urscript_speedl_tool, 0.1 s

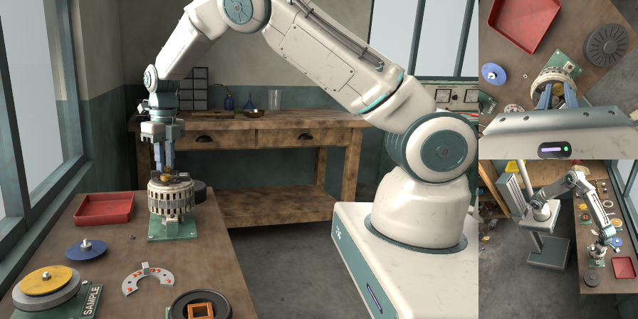R -191 259 849, 0 100 -1, 59 1 81, 22. Base. Camera 412, 1 27 96, 100 -2 0

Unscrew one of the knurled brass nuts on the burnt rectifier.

speedl(in_tool([0.000, 0.000, 0.000, -0.01, 0.03, -2.25]), a=5)
rq_move(254)
set_base([0.000, 0.000, 0.00])
